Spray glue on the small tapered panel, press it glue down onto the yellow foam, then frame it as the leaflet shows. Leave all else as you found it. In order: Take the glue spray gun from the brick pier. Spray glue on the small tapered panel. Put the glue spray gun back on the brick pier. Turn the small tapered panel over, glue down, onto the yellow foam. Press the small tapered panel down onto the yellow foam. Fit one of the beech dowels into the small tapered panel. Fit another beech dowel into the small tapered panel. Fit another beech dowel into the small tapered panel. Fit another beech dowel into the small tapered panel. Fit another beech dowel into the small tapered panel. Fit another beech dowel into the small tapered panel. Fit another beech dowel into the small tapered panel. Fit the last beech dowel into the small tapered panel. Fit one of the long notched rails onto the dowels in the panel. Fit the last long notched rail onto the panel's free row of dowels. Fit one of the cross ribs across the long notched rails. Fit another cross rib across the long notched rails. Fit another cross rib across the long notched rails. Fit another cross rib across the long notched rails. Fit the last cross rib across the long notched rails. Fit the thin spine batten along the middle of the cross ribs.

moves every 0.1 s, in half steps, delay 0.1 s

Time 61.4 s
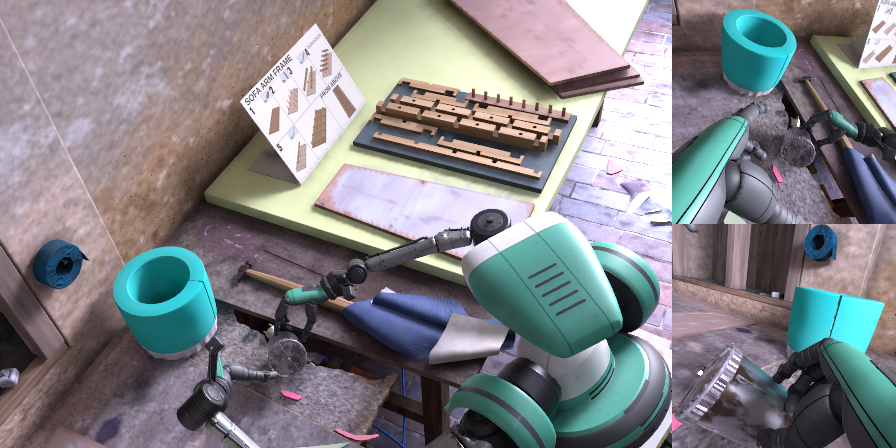C545 R428847509454574451412454514035t516507625i525571628m505543615r488552620l475551605e554814539 L424797450566561545571470437096t514503624i526360600m504348603r487409621l472407608e468811378

Rm499516509
R499516489m498515509e497496497
R503508491
R504500493m497514509
R506496494i498488497m498509507
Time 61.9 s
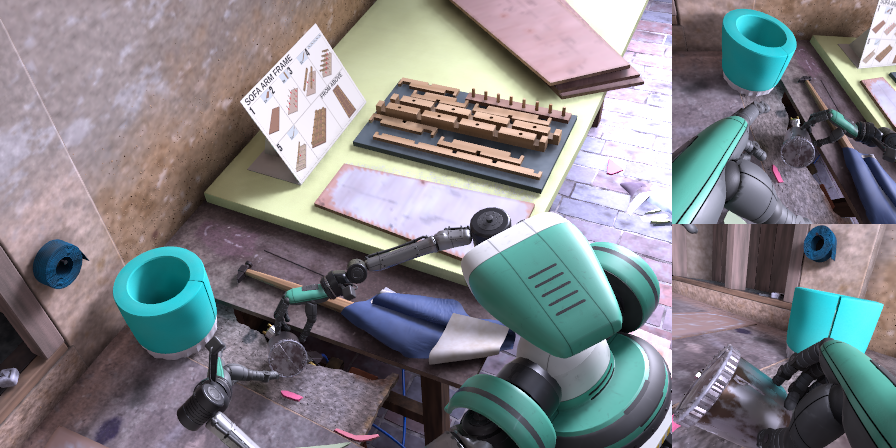C545 R429846509454574451412454514036t516507625i524567627m504549618r488552620l475551605e554811540 L424797450566561545571470437096t514503624i526360600m504348603r487409621l472407608e468811378

R508492496i500494498m499503504
R510492497i502504501m502493498
R508490501i504513502m502491495
R508490503i504518502m502492495
R506488506i503516501
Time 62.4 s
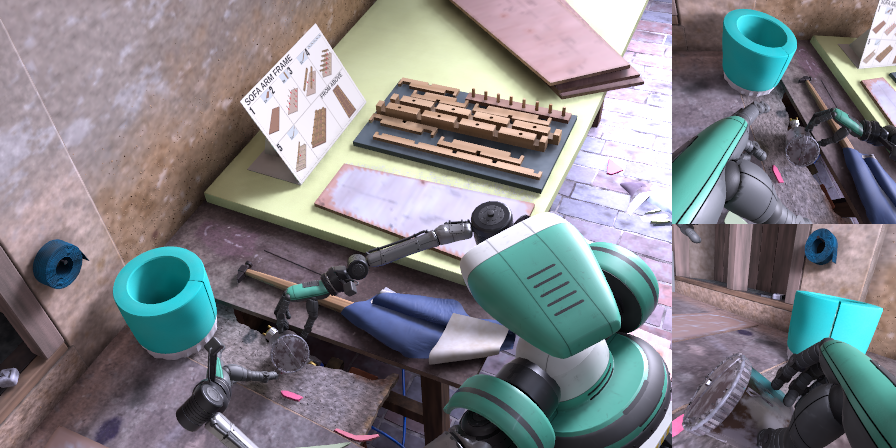C545 R430843509455574451412455513037t516507625i525569628m504549620r488552620l475551605e555808542 L424797449566561545571470437096t514503624i526360600m504348603r487409621l472407608e468811378

R506488502i499502500m500496497
R504490501i498494500m500497498
Ri497490499m500499499
Rm500501502
Rt501501500i498492499m500504503
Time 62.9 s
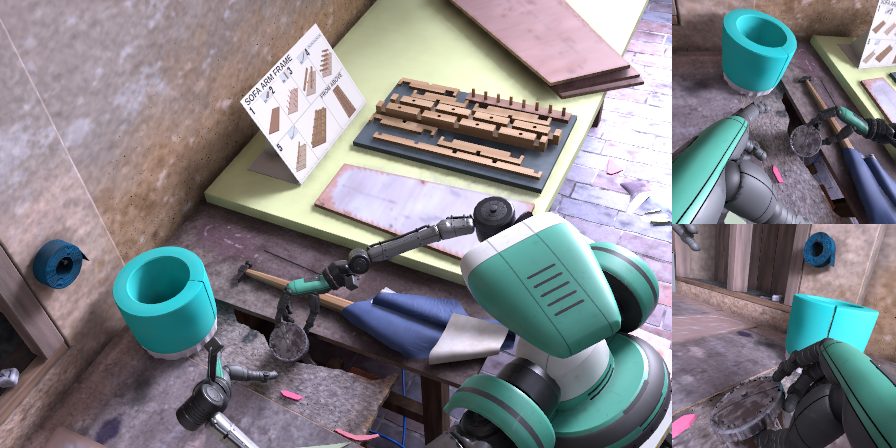C545 R431840510455574451412455513038t516506625i525574628m505544616r488552620l475551605e556807543 L424797449566561545571470437096t514503624i526360600m504348603r487409621l472407608e468811378

Ri498489499m499506505
R501502498t498487499i501511501m499516509r500511501l498515504
Rt496480498i501511501m500514506r501511501
Rt495480497i502519499m500514506r501518505l499516503
Rt496481494i502519498m501518507r501518504l501517500
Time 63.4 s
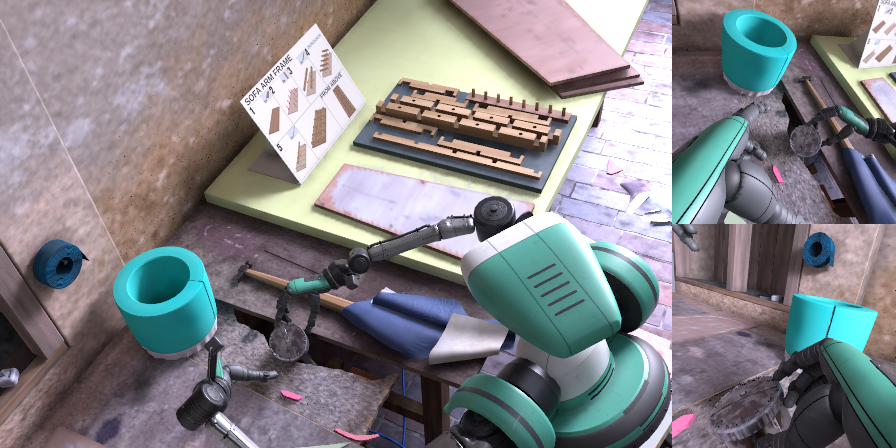C545 R431840510455574450411455513062t513492624i525582629m504555623r488562621l473564609e556807543 L424797450566561545571470437096t514503624i526360600m504348603r487409621l472407608e468811378

Rm502518506r500518503l502517499
Rt499494497i501507499m503518505r500519501l502516498
Ri500503499m504519503r499519500l500516497
Rt500502501i499506498m501519502r499519498l499513497
Rt500504502i497510497m498516500r499517497l498510498
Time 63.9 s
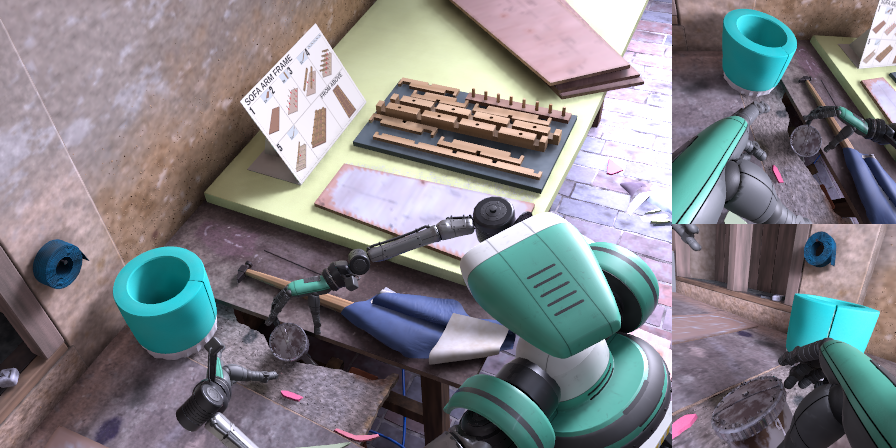C545 R431841510455574450411455513096t510478619i527598627m508582630r488592625l475589607e556807542 L424797449566561545571470437096t514503624i526360600m504348603r487409621l472407608e468811378

Rt500505502i496512496m497513498r499515496l499507498
Rt500505502m497511497l499505498
Ri498505498m498512496l499505498
Ri499502499m499512496l499504499
hold
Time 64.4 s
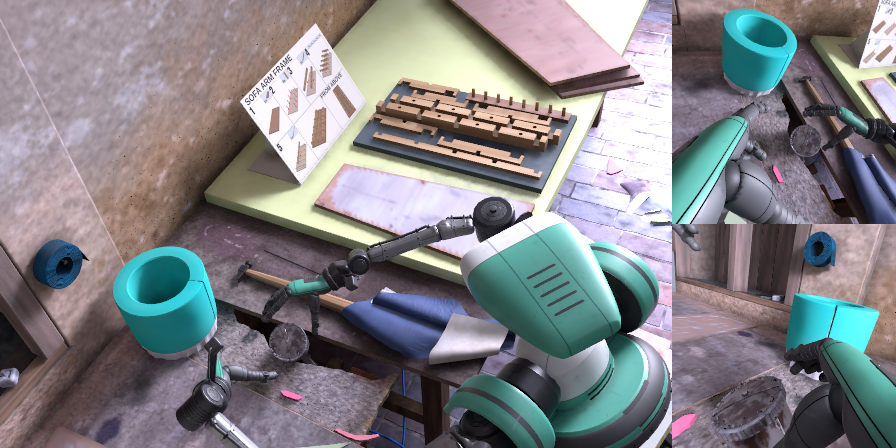C545 R431841510455574450411455513096t510484621i523609623m504603627r487609621l473600604e556807543 L424797449566561545571470437096t514503624i526360600m504348603r487409621l472407608e468811378

Rl499503499
R499500502i499502499l499505498
hold
hold
R500500500
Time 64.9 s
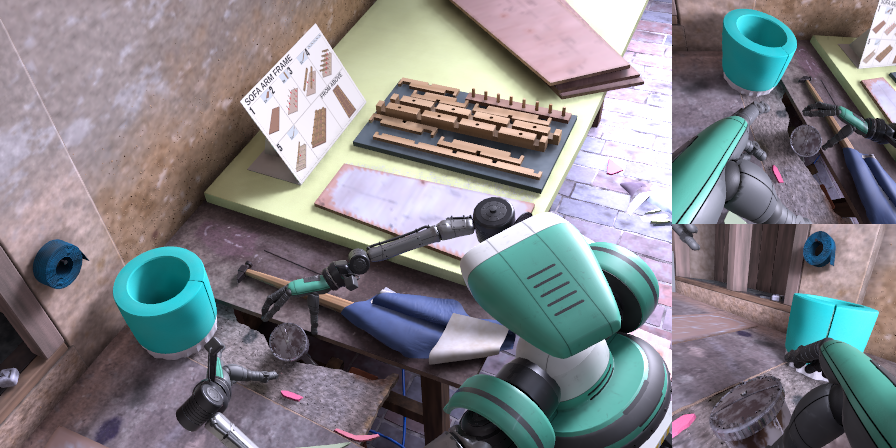C545 R431841510455574450411455513096t510485621i521607624m504609625r487609621l472605602e556807542 L424797449566561545571470437096t514503624i526360600m504348603r487409621l472407608e468811378

hold
R501500498500502500500
R503502499493510496500
R507506498486518491500
R509510499483524488500
R511512499484526486500
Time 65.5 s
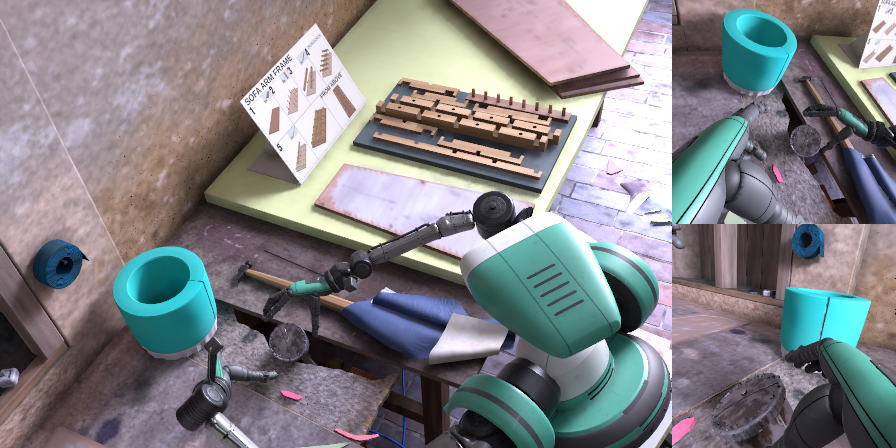C545 R432842510453573449412462527096t510485621i521607624m504609625r487609621l472605602e555797541 L424797450566561545571470437096t514503624i526360600m504348603r487409621l472407608e468811378

R510510501486526487500
R509510503486526487500
R507510504483526488500
R506512502485526488500e486454455
R498518493489520490500e482478460
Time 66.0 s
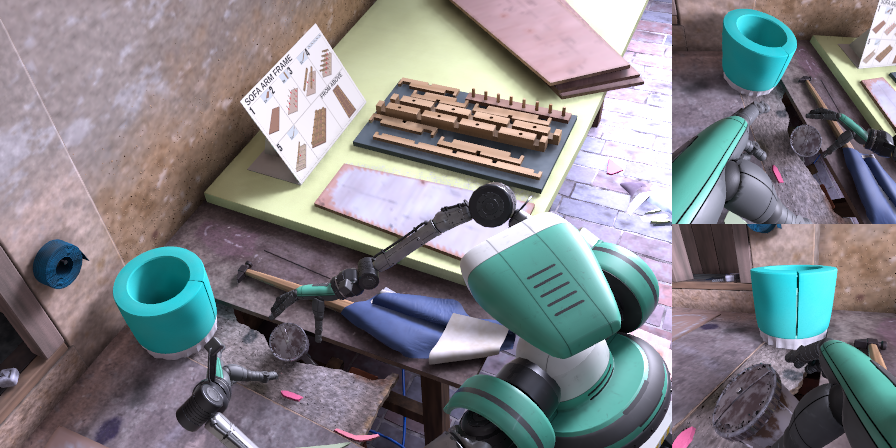C545 R433845510449570450418477552096t510485621i521607624m504609625r487609621l472605602e551779530 L424797449566561545571470437096t514503624i526360600m504348603r487409621l472407608e468811378

R489526483494512494500e476496458
R482530479e473514463
R480530478
R482524479
R487520483
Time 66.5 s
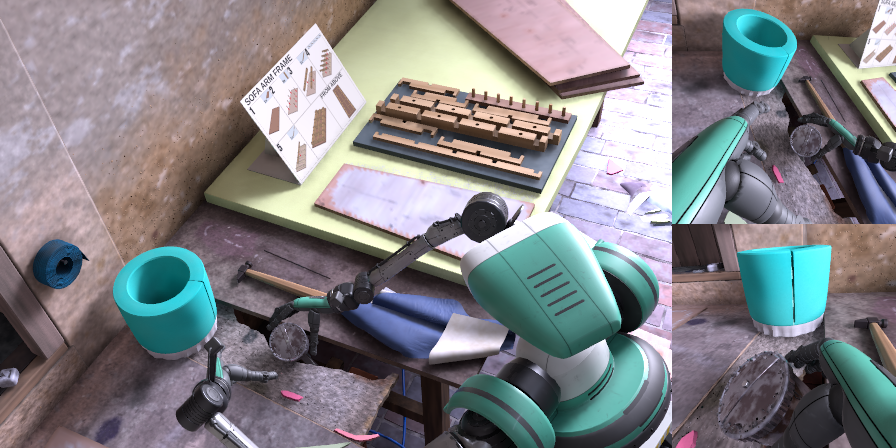C545 R429852506448570450420481557096t510485621i521607624m504609625r487609621l472605602e546782522 L424797450566561545571470437096t514503624i526360600m504348603r487409621l472407608e468811377

R491512490
hold
hold
hold
Rt503513503i501500500m500487501r500492501l501490505
Rt504522504i501491503m500481502r500481504l498488506
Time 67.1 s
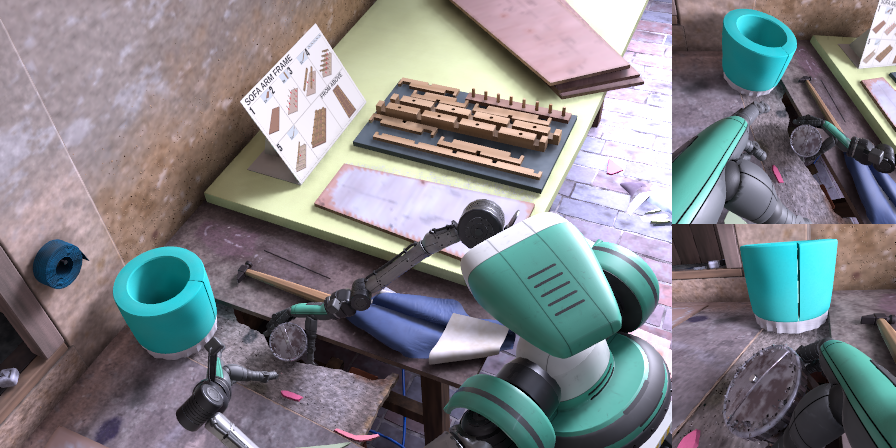C545 R428854505448570451420481557096t511487622i521607624m504607625r487608621l472602603e544784521 L424797449566561545571470437096t514503624i526360600m504348603r487409621l472407608e468811377

Rt505534504i501481505m499481501r498481503l496483507
Rt503528502i503481504m499481499r497481502l497483505
Rt501503500i503481503m500482498r497481500l498483504
Rt502516500i505480502m500482498r496481500l498482503
R503500497t502519500i504480501m500482497r496480499l499482503
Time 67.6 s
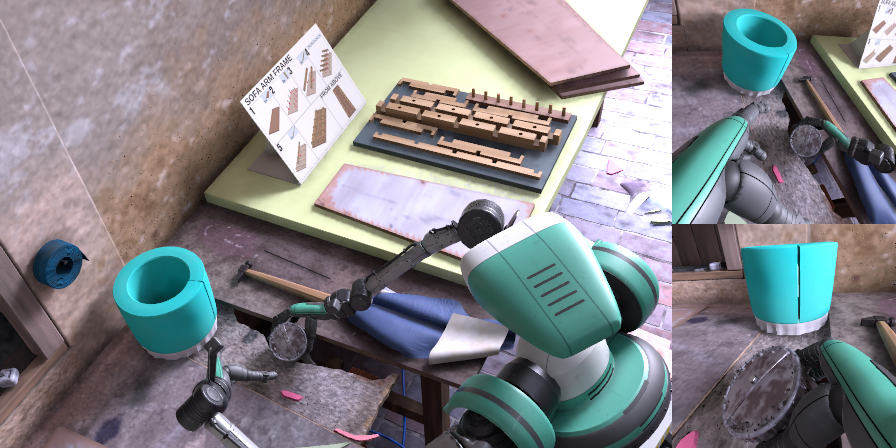C545 R427853506447570452420478556078t513493623i525587629m503585626r483588624l468583611e544784521 L423797450566561545571470437096t514503624i526360600m504348603r487409621l472407608e468811377

Ri502480500m500482496r498481498l499482502
R505502491496500494500i499481500m500482496r501481498l501483501
Rl502483501
Rl505484501
hold
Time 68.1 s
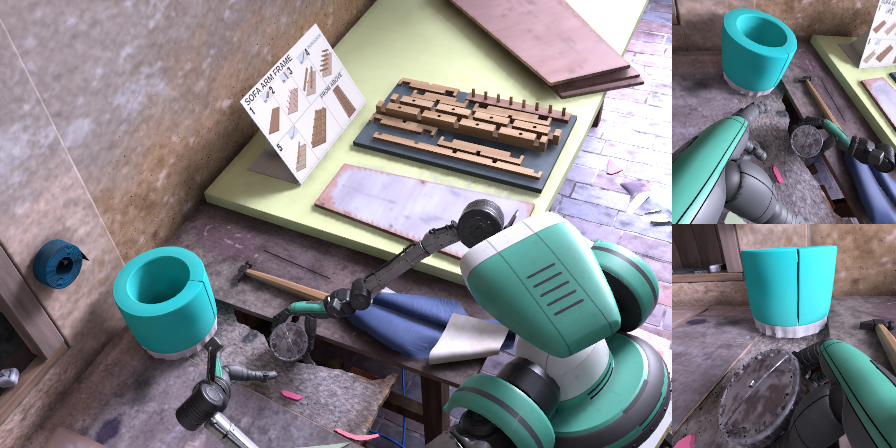C545 R427853506447570452420477556077t515492623i529584629m503584627r479586624l459575612e544784521 L423798450566561545571470437096t514503624i526360600m504348603r487409621l472407608e468811378

R507502492496500494500
R505496491499494497500
R503488491504488501500
R503486491502484501500
R503488492501482498500
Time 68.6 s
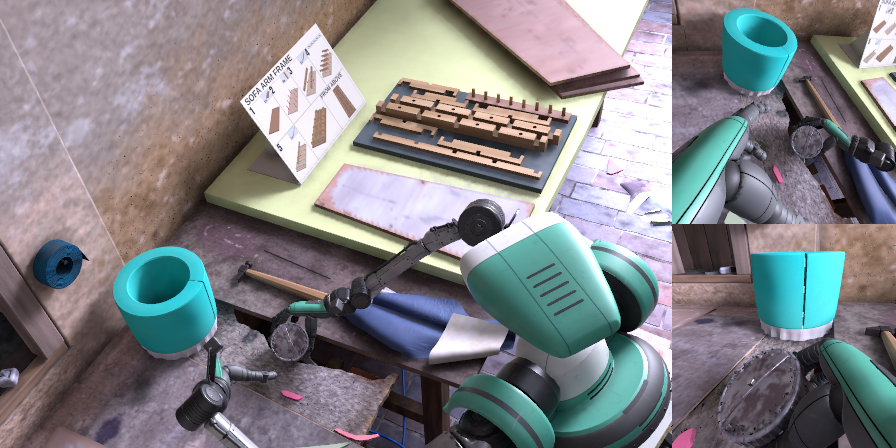C545 R427853505449570451417473548077t518492623i528584629m503582626r479583624l459571612e546787526 L423798450566561545571470437096t514503624i526360600m504348603r487409621l472407608e468811378

R501488492499480496500
R501490492499480496500
R501492492498482495500
R502492494498482495500
R501492492499480496500
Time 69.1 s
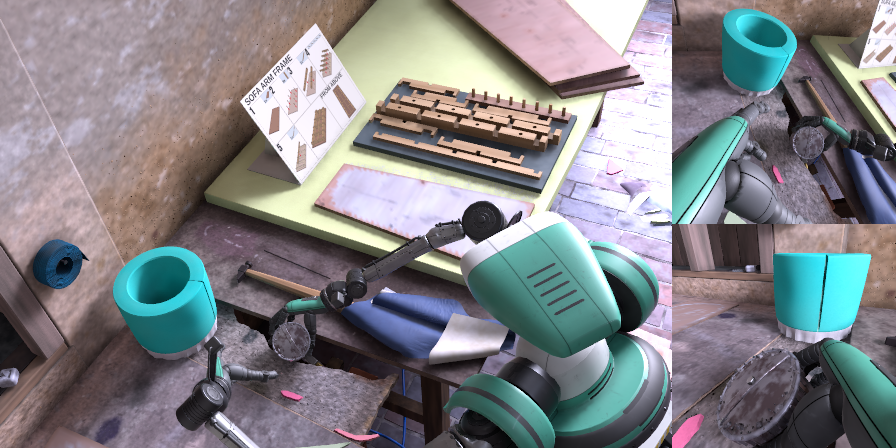C545 R428852505458572445410474534077t519491623i528584629m503582626r479582624l459570612e550802535 L423797450566561545571470437096t514503624i526360600m504348603r487409621l472407608e468811377

R502494494499480496500
R502494494499480496500
R502496494498482495500
R498500495498484495500
R498504495496486492500
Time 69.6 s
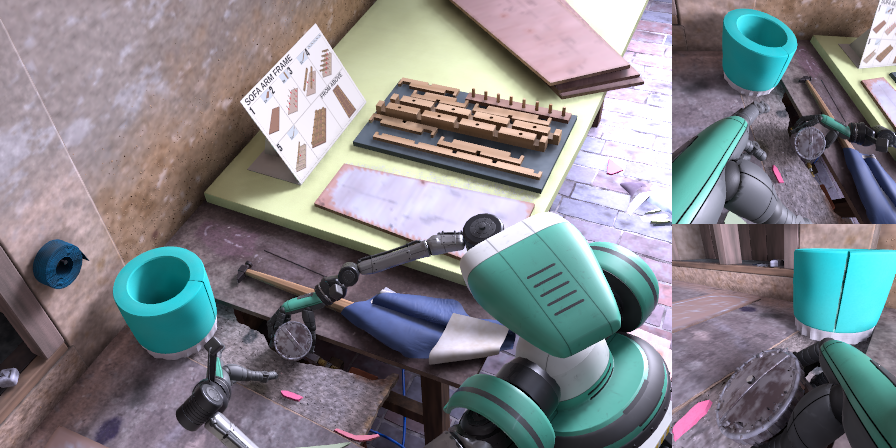C545 R428853505470573439405476519076t521491623i528584629m503581626r479581624l459569613e549813533 L423797450566561545571470437096t514503624i526360600m504348603r487409621l472407608e468811377

R498502493496490492500
hold
hold
hold
R502504494
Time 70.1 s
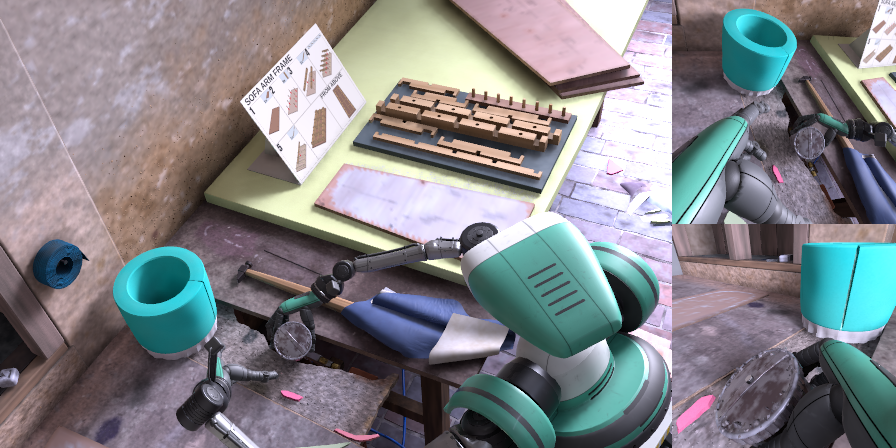C545 R428853505474574438404478515076t521491623i528584629m503581626r479581624l459569613e547814530 L424797450566561545571470437096t514503624i526360600m504348603r487409621l472407608e468811377

R502506494
R500508494
R500506494
hold
R500506494
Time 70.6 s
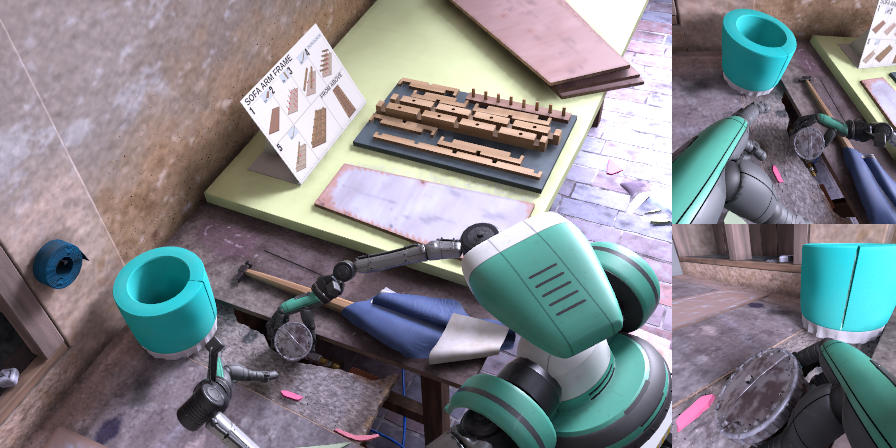C545 R428854505473574438404478515076t521491623i529583629m503581626r479581624l459569613e547815530 L424797450566561545571470437096t514503624i526360600m504348603r487409621l472407608e468811377

Rt493508502i500503500m500508500r499508500l503503500
Rt490488496i500502500m500519501r498515500l504506500
Rt490493498i498509499r502519498l503516498
Rt493500499i493518496m501519499r506520497l502518496
Rt497508502i495517496m500513498r505514498l503516496
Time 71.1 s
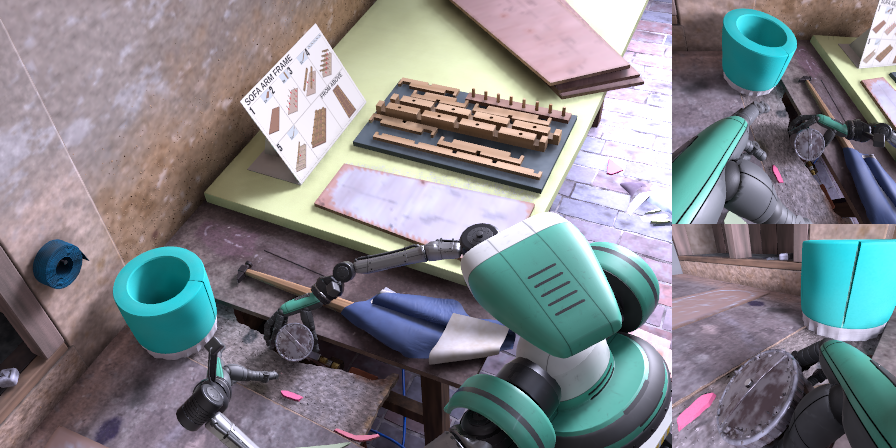C545 R428855504475573437403479515096t511482620i526592628m503600627r481600623l462583611e547815530 L423798449566561545571470437096t514503624i526360600m504348603r487409621l472407608e468811377

Rt499511503i498509497m500507498r502507500l504515495
Rt501509503i502500500m500501500r499501501l503510496
Rt502506502l501505498
Rt503505502m500499500
Rt505505502r500499500l500498501
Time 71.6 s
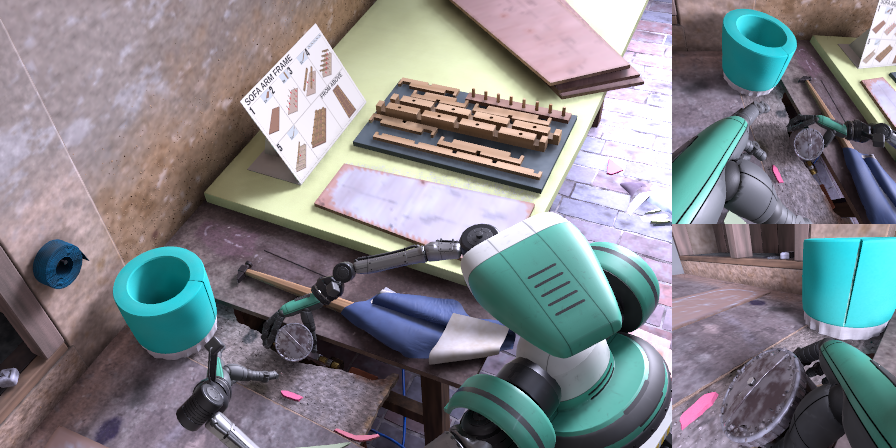C545 R428855504475573437403479515096t510489622i525599626m503606626r482607623l465596607e547815530 L424797450566561545571470437096t514503624i526360600m504348603r487409621l472407608e468811377

Rt507505502l500499500
Rt509505501
Rt509505501
Rt508505501l501497501
Rt504504502i499502500m501496500r502499500l502498501 Lt501501500i499502503m500504504r500501500l500502501
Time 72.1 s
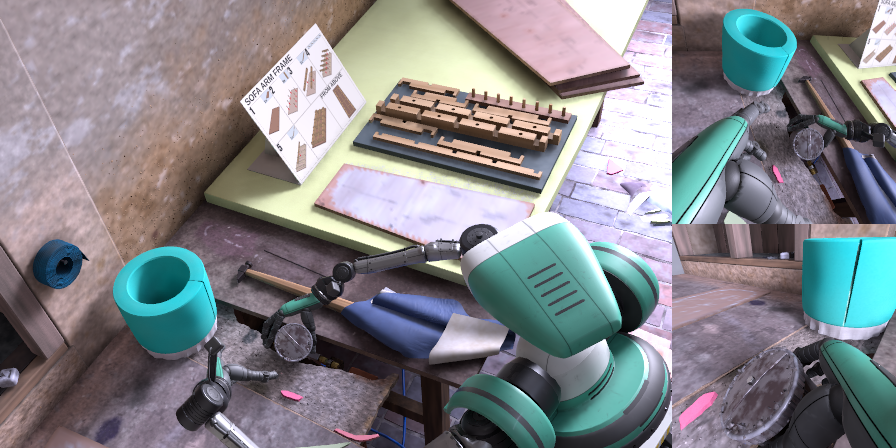C545 R428855505475573437403479515096t518491623i525599626m503606625r482606623l466595607e547815530 L424797450566561545571470437096t514503624i526360600m504348603r487409621l472407608e468811377

R501488504t497496500i496507498m501500500r505501499l506509496 L509498510506506508500t501495500i495543524m500552522r500505500l500509501
R505476516t495497500r505501499 L521496526516514522500t501490501i495554525m500557522
R508466526t496498499m500502500l504509495 L529494538522520533500t501490500r500505500
R511462529 L534492541524522536500t500492500i499524504r500505500
R514452532t500501500 L534492541524524536500i500507501m500509500
